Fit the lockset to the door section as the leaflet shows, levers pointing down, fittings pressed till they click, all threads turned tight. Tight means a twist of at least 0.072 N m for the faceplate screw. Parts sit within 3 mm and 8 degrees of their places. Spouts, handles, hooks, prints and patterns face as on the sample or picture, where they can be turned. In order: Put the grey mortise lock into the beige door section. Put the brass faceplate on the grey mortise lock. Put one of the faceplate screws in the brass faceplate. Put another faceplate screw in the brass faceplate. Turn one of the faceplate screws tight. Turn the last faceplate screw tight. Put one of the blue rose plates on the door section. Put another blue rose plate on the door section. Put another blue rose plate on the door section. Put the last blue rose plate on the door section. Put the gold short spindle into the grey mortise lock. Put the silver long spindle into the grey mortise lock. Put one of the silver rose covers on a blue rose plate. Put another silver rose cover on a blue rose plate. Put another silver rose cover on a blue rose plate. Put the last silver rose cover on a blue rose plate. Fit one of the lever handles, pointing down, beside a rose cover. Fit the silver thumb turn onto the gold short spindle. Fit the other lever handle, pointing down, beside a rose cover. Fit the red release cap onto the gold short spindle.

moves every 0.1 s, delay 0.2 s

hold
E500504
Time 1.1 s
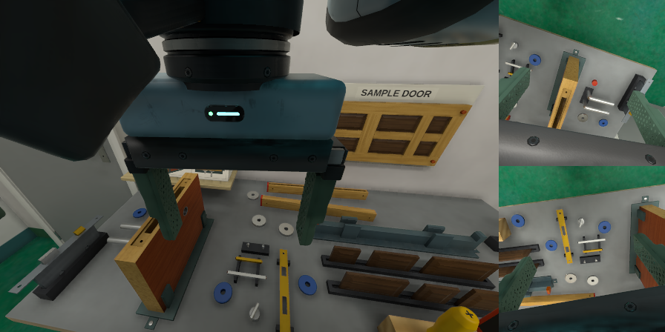C531 R498534278500600500400500504110e572497279 L437525272499600500400499504110e376493233 E502531

E499512
E498516
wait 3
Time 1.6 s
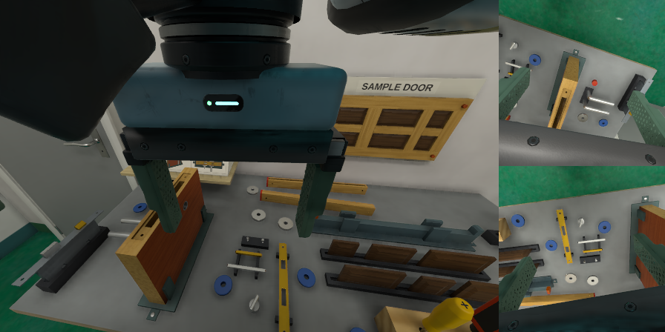C534 R497533278500600500400500504110e572496279 L437524272499600500400499503110e376492233 E502534

hold
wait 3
R500498500e499503503 L500498500
R500491498501500500500e494510512 L500492498501500500500e501491495
R500482497e490511516 L500483497e502480490
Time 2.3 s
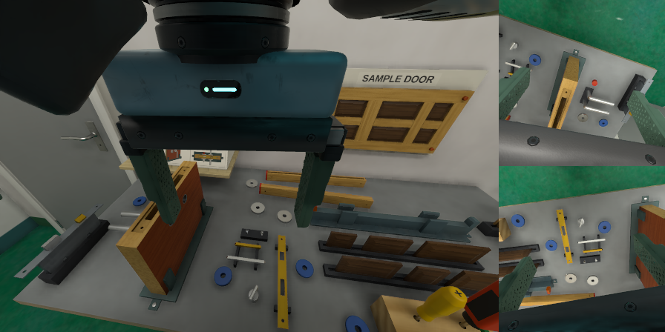C535 R497533278500600500400500504110e572496280 L437524272499600500400499503110e376492233 E502535

R499475497501500500500e488506512 L500475497501500500500e503472488
R499475498e488502507 L500475498501500500500e504471489
R500478500e490500503 L500478500e504472491
R500485502e493501500 L500484503499500500500e504473493
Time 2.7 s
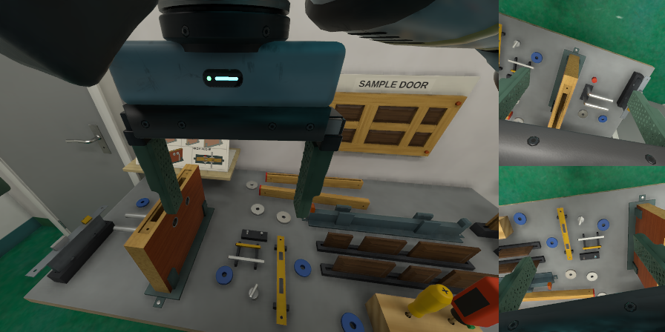C535 R497532281500600502400500504110e568505288 L437523275499600502400499503110e377491233 E502535

R500495504499500500500e497503500 L500494505498500500500e503481497
R500503504498500500500 L500502505
hold
hold
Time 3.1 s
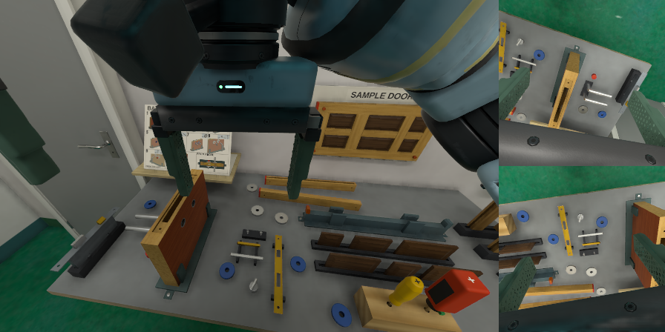C535 R497535290500600502400500503110e565516297 L437526283499600501400499503110e379490238 E502535

hold
hold
B500501500
B501505499
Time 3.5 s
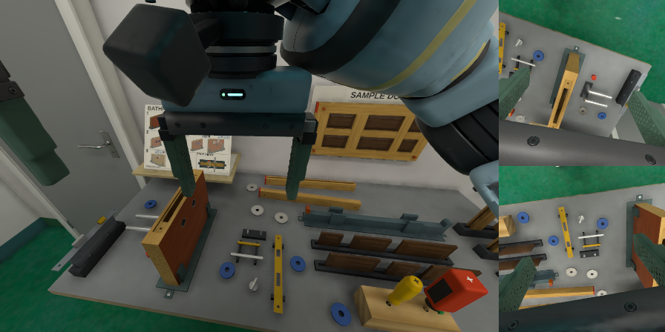C535 R498536290501600500400501504110e565517297 L437527284499600500400499503110e379490239 E502535

B503510498
B504515497
B505519496
B505523495
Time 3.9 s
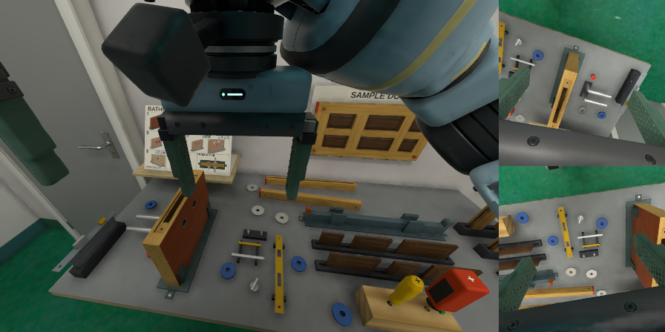C535 R497536290500600500400500504110e564517298 L437527284499600501400499503110e377490239 E502535

B506527494
B507530493
B508533492
B509535492
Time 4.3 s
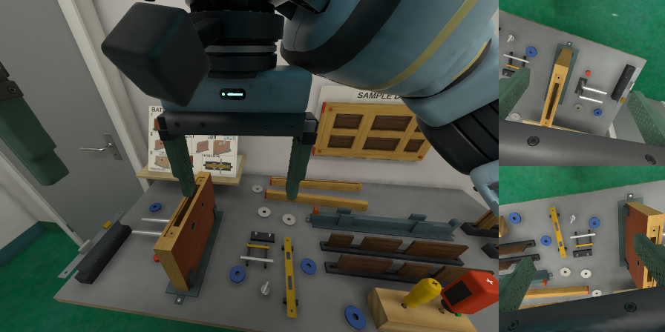C535 R498536290500600500400500504110e563517298 L437527284499600501400499503110e377490239 E502535

B509537492
B509537492
B509537492
B509536492
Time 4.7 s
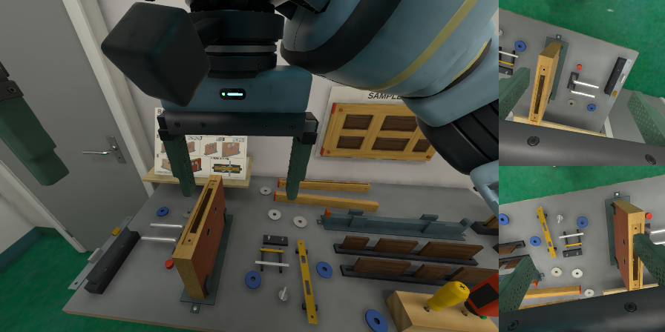C535 R498536290501600500400501504110e563517297 L437527284499600501400499503110e377490239 E502535

B509535492
B508533493
B508531493
B507528494
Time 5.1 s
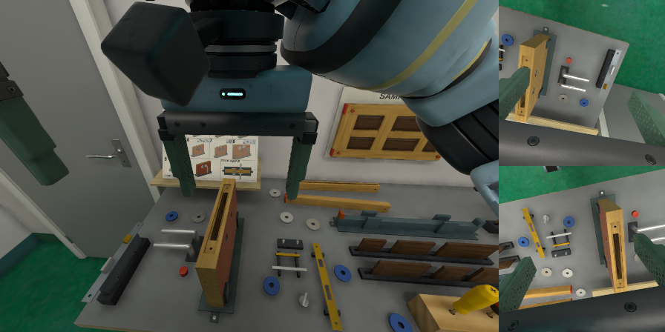C535 R498536290501600500400501504110e565517297 L437527284499600501400499503110e379490238 E502535

B506525495
L501500500 B505520496
B504516496
B502511497
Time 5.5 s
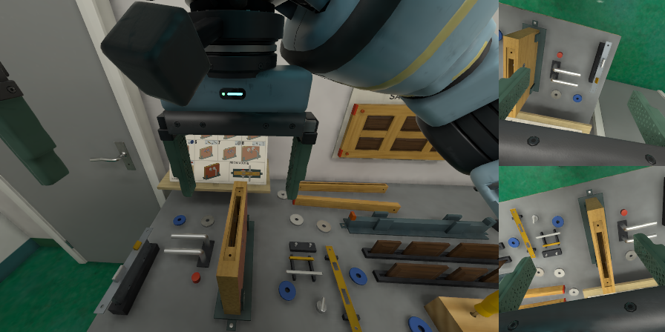C535 R498536290501600500400501504110e565517297 L438527284499600501400499503110e379490238 E502535

B501506499
hold
hold
hold
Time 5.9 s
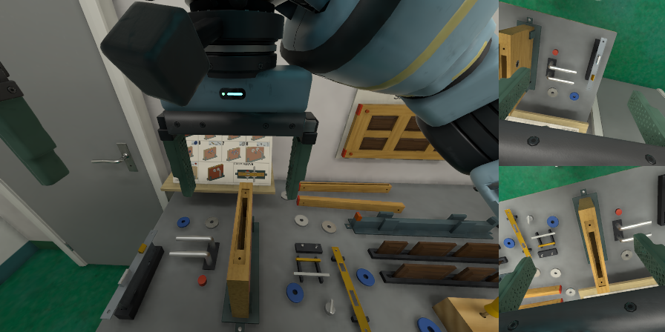C535 R498536290501600500400501504110e565517297 L437527284499600501400499503110e379490238 E502535

hold
hold
hold
hold
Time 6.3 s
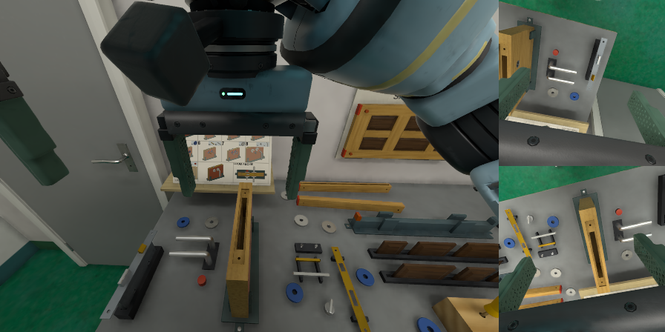C535 R498536290501600500400501504110e565517297 L437527284499600501400499503110e379490238 E502535

hold
R510514503501501499460e515498498 L495511500500498495460
R520529506503501497460e531495495 L488522501500496489460
R527540509504502496460e539491491 L483533502500494483460
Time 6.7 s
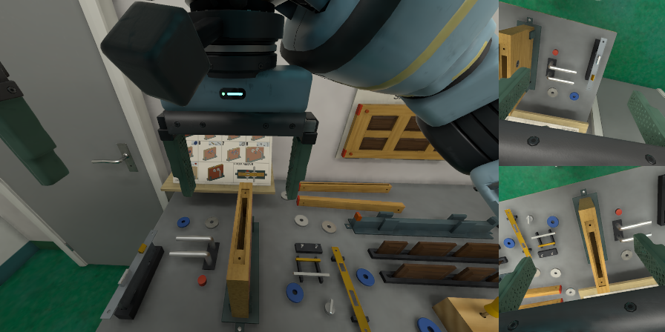C535 R499538291501600501400501504104e567517297 L437529284502600501400502502109e377492238 E502535

R530545511504502496460e539488487 L480539502500493480460
R533547511505502496470e537500491 L480543503499493480470
R534546511505502496500e532514497 L482543504500493481500
R535549511504502496500e529523500 L485545505500494482500
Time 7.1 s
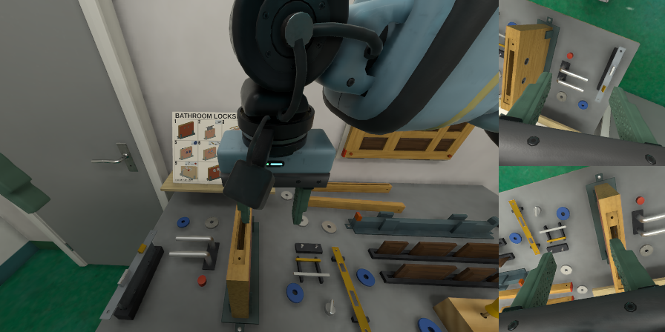C535 R510554294507600506400506507054e580513293 L430542284526597502404526494058e364510236 E502535

R535548511505503496500 L486546506500494483500
R534547511505503496500 L487547507500495485500
R535547511504502496500 L488548508499496488500
R535547511504502496500 L491548509500497491500e510558486
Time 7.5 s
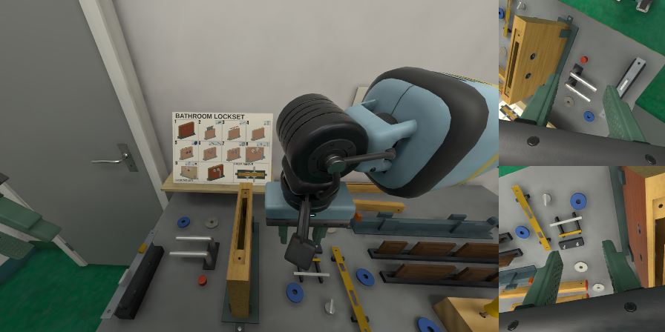C535 R525576299513598513401511511045e593522293 L424563287550586505415550485050e353547233 E502535

R535546511504502496500 L494549510500498495500
R535546511504501497500e525524490 L495551511500500501500
R535546511503501498500e526523487 L496551512500502507500
R535545511e527528484 L498550511500504515500
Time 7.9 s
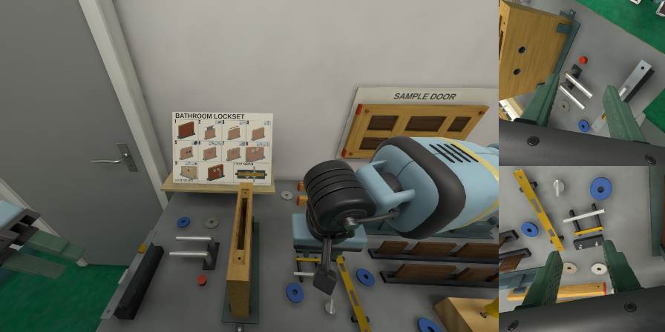C535 R542599304519596519403517515045e608536289 L420586291559580507421559482050e357576226 E502535

R534543511e527530482 L498546510500506520500
R527533508499499501500 L498531507501506518500
R518522505498498502500 L497517504501504513500
R513515504498498503500 L496510502500503510500e497436515
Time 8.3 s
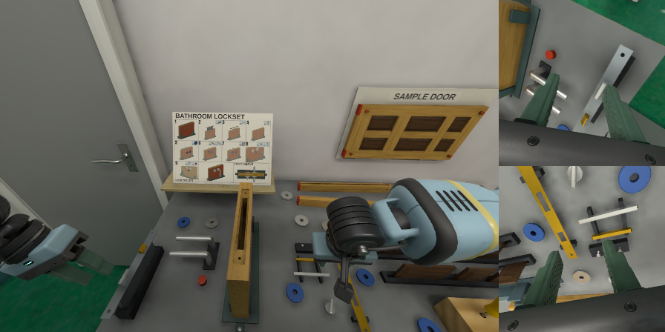C535 R555615308520596519403517516045e616545284 L420604295541591503410541489050e355568229 E502535

R512515503497499503500 L496509502500502509500e504426521
R513515504497499503500 L499509503500503509500e509440524
R516520505496498504500 L500511503500504511500
R522528506492495508500 L498513503500505515500
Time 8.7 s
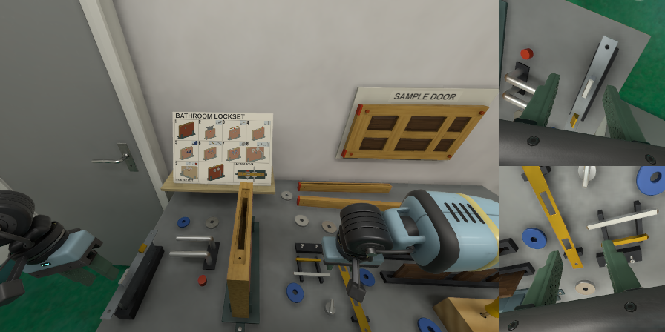C535 R561622310516597516402514513045e623550278 L418609296527596501404527493050e354541237 E502535

R525530506489494510500 L497512503500506517500
R521523505491495509500 L498508502500505514500
R512514503494497506500 L498505501501504509500
R504506501
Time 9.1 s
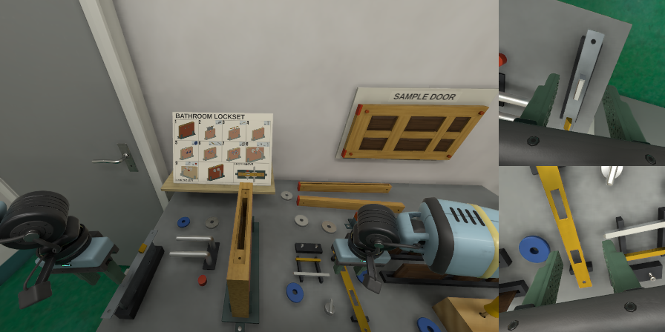C535 R570634313503600504400503505045e628554271 L417614297505600500400505501050e362523252 E502535

hold
hold
hold
R501505499500500500494 L501506505500500500475
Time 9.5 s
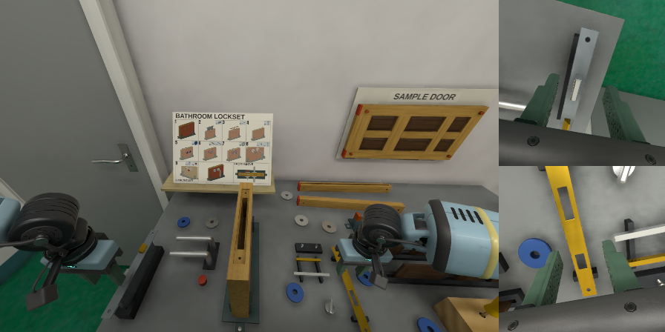C535 R572637313500600500400500503045e630556269 L417615297500600501400500504050e366519257 E502535

R503510498 L501512510
R504514498501501500500 L502517513
R504516499 L502518515500501500500
R504516498 L501519512
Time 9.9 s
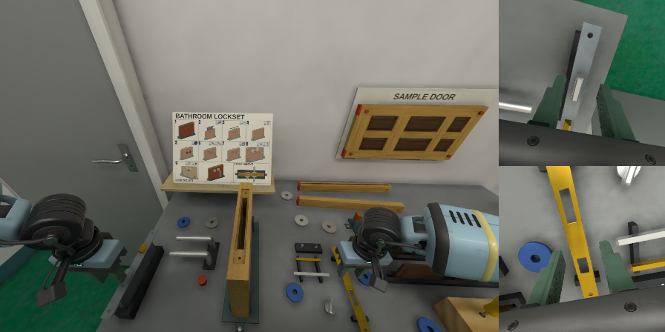C535 R573639313500600500400500504039e630557269 L417618300500600500400500504028e367519260 E502535

R502514499 L501516508
R501511499 L500513503
R500508499 L500509501
R500505500 L500506500
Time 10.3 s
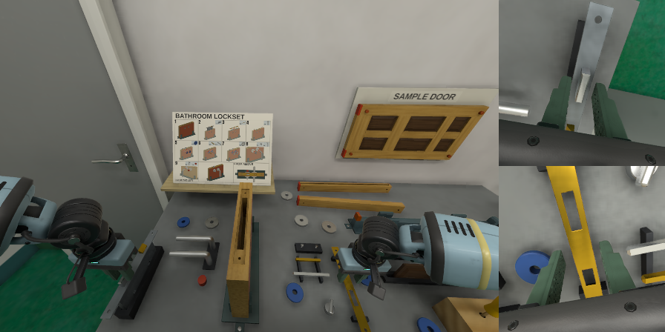C535 R574646312500600501400500504039e630560268 L418627304500600500400500505025e371522268 E502535

R500503501500500500461 L500503500500500500475
hold
hold
L500500500
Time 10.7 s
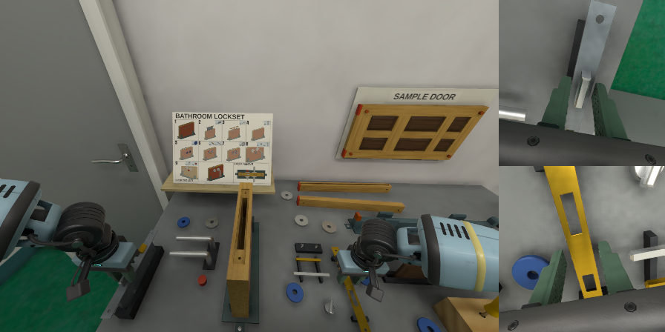C535 R575648312500600501400500504029e629561269 L418628304500600500400500505018e371523269 E502535

hold
R500500500 Le505494504
Le509488506
Le511486507
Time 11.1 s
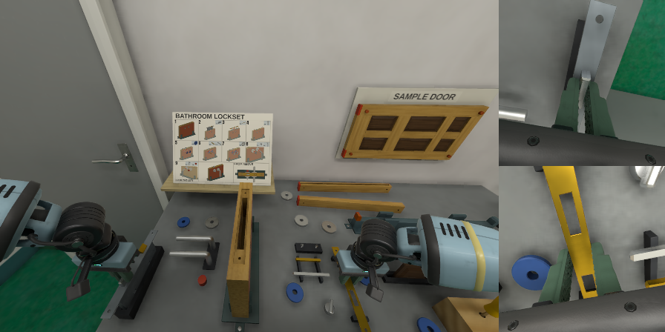C535 R575648312500600501400500504023e629561269 L418628304500600500400500505009e371523269 E502535

R500498500e500499500 L500493500e509485502
R500493499e502496500 L500482500e502485492
R499490499 L500471501
R497489501 L501463501
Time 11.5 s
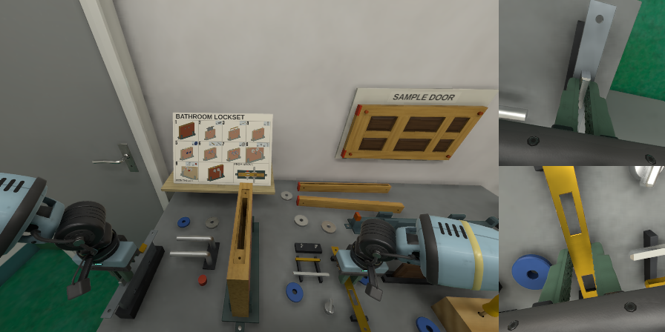C535 R575647312500600501400500504023e630560268 L418626304500600499400500505009e375516270 E502535

R496492501 L499463497502502497500
R496494501499499500500 L496464490503505491500e475499453
R496495501 L495469486503507486500e469511445
L498475487504507486500
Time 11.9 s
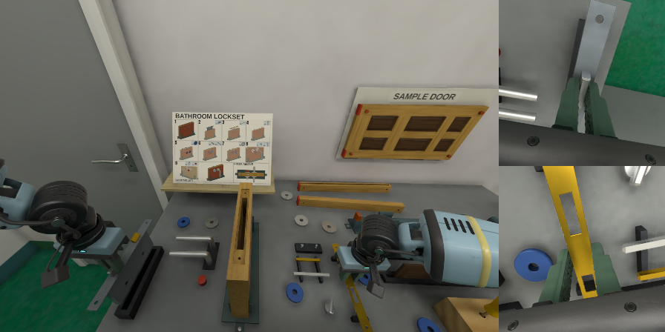C535 R573644312500600501400500504023e629558269 L417612303504600500400504507009e372512262 E502535

L502480489504507487500e477526459
L503480491503507487500e483522464
L506478491503507485500e488520468
L515471492505509481500e490520470
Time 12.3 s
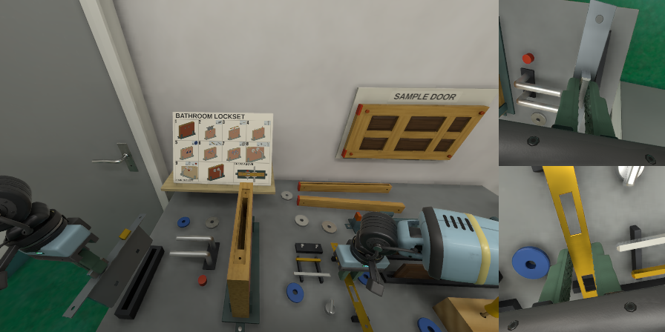C535 R573642313500600501400500503023e629558270 L417602298525597503405524518009e360519241 E502535

L523465493506511479500e493517477
L524469497504509483500e494521491
L523478502502505490500e493533505
L523484504502503494500e494547515
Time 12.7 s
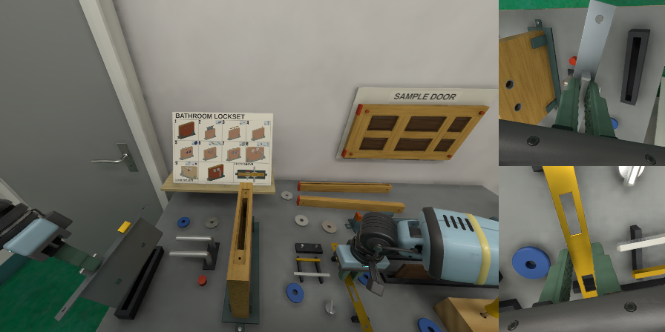C535 R573642312500600501400500503023e629558270 L426589294552585502420548535009e355530229 E502535

L522486504501502495500e497562520
L522485504501502495500e504566529
L527484507501501497500e512561540
L532486508500499500500e520547550
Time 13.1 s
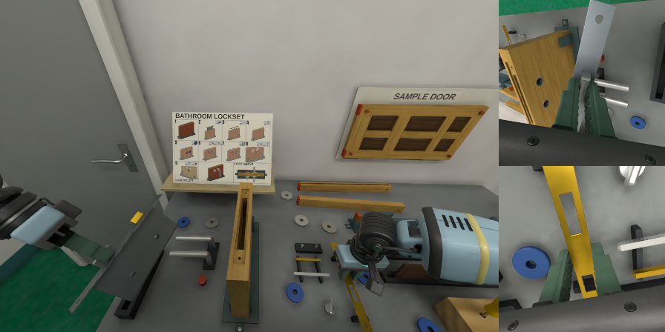C535 R573643313500600501400500503023e629558270 L434584295557582501423552537009e354548234 E502535

L535485509500498502500e525531554
L537486510499497505500e531518559
L540485512499495508500e539507565
L544486513498493511500e548496569
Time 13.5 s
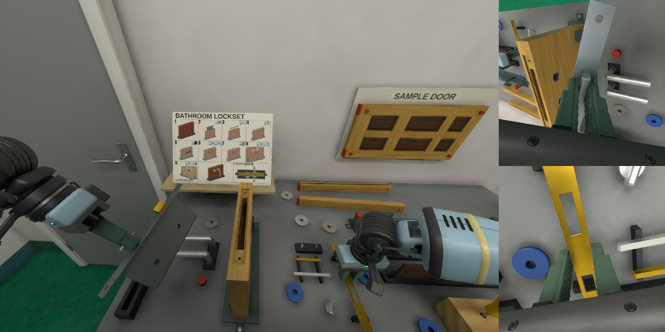C535 R573642313500600501400500503023e629558270 L447578299554584502421550535009e361570255 E502535

L548486513497491516500e559482571
R500500500500500501500 L550486512496489520500e568467567
L548487510496487522500e564450552
L541489507496487522500e555442534
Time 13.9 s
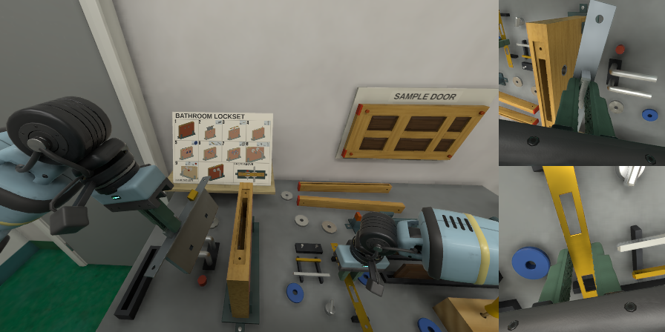C535 R573642312500600500400500503023e629558269 L466572304533594503408531523009e383568285 E502535

L529490504497489517500e542450519
L518493502499493511500e528465509
L508496501500497505500e513483504
Le504493501
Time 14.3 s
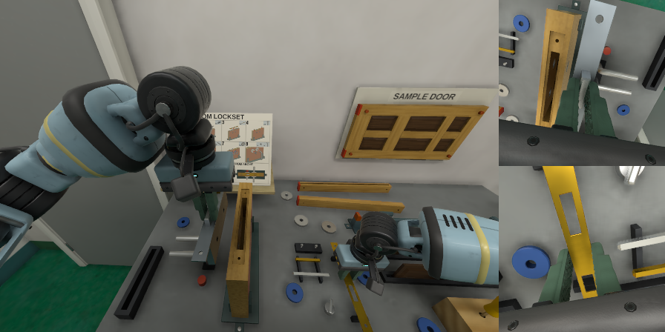C535 R572643313499600500400499503023e629558270 L482569307503600500400503505009e407546303 E502535

hold
L499498500501500500500
L503499503e502496500
L513500513e508487501
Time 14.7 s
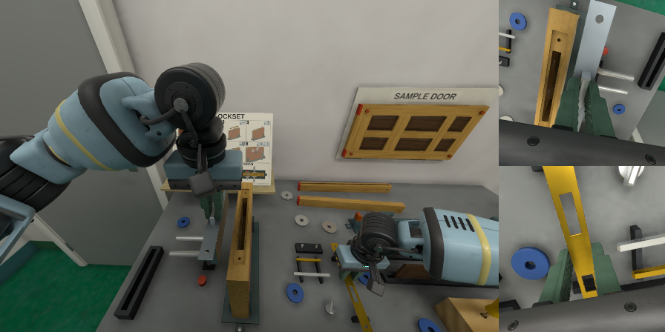C535 R573642312499600500400499503023e629558269 L483568307500600500400500503009e411542303 E502535

L522501522501501500500e515479501
L526502526502501500500e519476501
L524504523502501499500e518479501
L514510514e511492501
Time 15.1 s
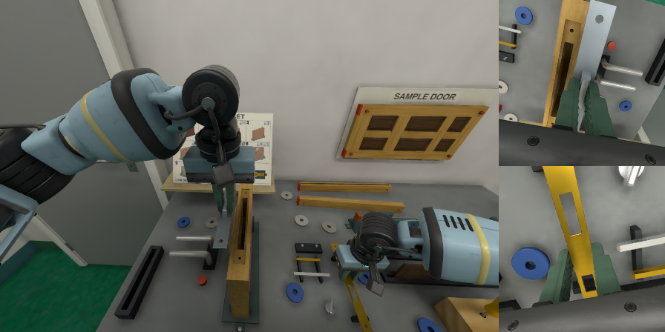C535 R573643313499600501400499503023e629558270 L491570315499600501400499504009e417535304 E502535

L505512506502500500500e504502501
L501513502e500506501
L500514500e499507501
Le498502500
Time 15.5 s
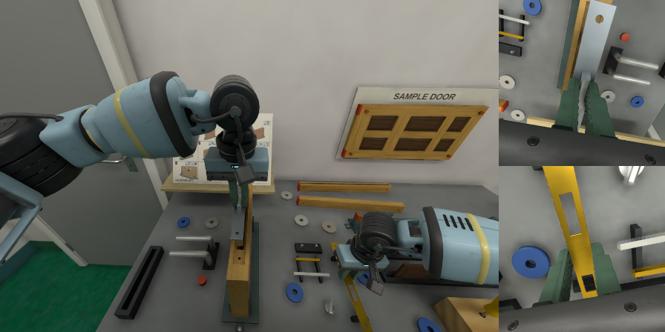C535 R573643313499600501400499503023e629558269 L495574319500600502400500505009e419533304 E502535

L499502501
hold
hold
L500509500501500500500
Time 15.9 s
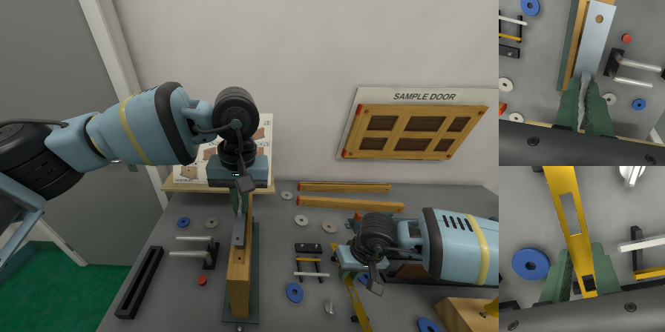C535 R572643312499600500400499503023e629558269 L495578319500600501400500505009e419535305 E502535

L500520500
L500527501
L499527501
L499524500
